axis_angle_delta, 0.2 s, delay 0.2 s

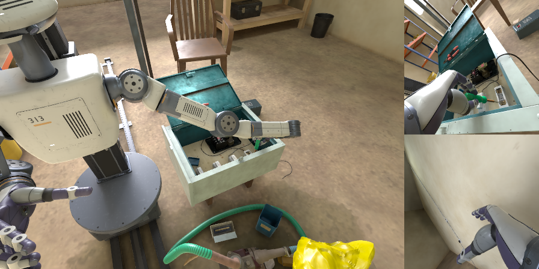R 498 53 903, 46 89 1, 80 -43 41, 96, tips 15 -12 123, 21 106 124, 4 106 125, -13 107 122, -28 104 102. L 148 747 396, -10 -17 -98, 96 25 -14, 9, tips 15 -33 124, 23 -54 124, 7 -60 126, -10 -43 56, -22 -41 51. Base. Camera 702 199 1200, -65 27 -71, 41 91 -2

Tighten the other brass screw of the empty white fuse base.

right position: 0.0 0.0 0.0
left position: -0.1 0.1 -0.2; rotation: -0.68 0.07 -0.73 0.1; gripper: 0.0; thumb: 0.0 -1.0 -0.3; index: 0.0 0.2 -0.1; middle: -0.1 0.7 -0.3; ring: 0.0 0.0 0.1; little: 0.0 0.0 0.0
base: 0.0 0.0 0.0
